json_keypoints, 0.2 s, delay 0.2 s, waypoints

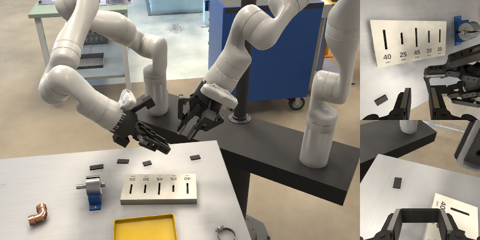R 493 -3 110, -50 56 -66, 65 75 15, 44. L 471 74 174, 24 -43 -87, 43 -75 50, 22. Camera 1167 498 721, -71 -46 -54, -53 85 -2
{"right": {"points": [552.8, -70.4, 189.1, 472.3, -26.8, 105.3, 513.6, 20.9, 114.7]}, "left": {"points": [441.2, 126.0, 278.2, 479.6, 58.4, 184.5, 461.4, 90.2, 163.5]}}

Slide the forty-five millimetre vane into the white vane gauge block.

{"right": {"points": [564.5, -84.5, 182.7, 487.8, -14.6, 116.7, 531.6, 15.6, 119.2]}, "left": {"points": [456.9, 97.0, 266.7, 494.8, 30.0, 172.3, 476.9, 62.2, 151.7]}}
